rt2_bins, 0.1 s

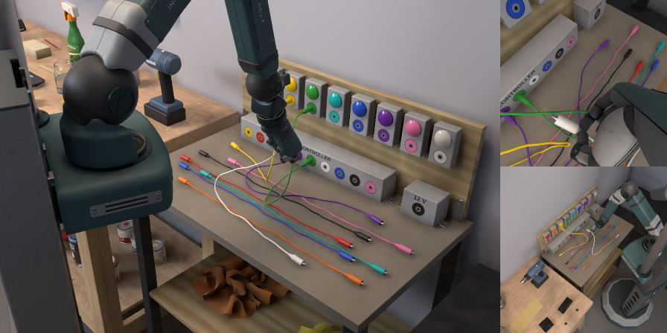R 485 218 988, 5 67 -74, 42 -68 -60, 0, tips 17 38 106, 19 52 108, 6 46 62. Base. Camera -62 -852 1656, 35 79 -51, 91 -41 -1

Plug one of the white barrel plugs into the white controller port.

0 142 120 114 128 132 115 255 128 128 128 128 128 128 128 128 128 128 128 128
